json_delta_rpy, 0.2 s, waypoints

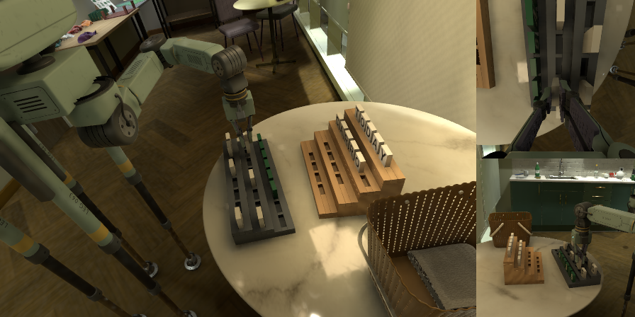R 561 78 854, 0 0 -100, -100 -5 0, 11. Base. Camera 596 -577 1346, -9 75 -65, 98 -6 -19

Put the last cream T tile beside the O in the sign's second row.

{"arm": {"position": {"x": 32.9, "y": -29.1, "z": 26.0}, "rotation": {"roll": 0.0, "pitch": 0.5, "yaw": -1.0}, "grip": 0.00}}
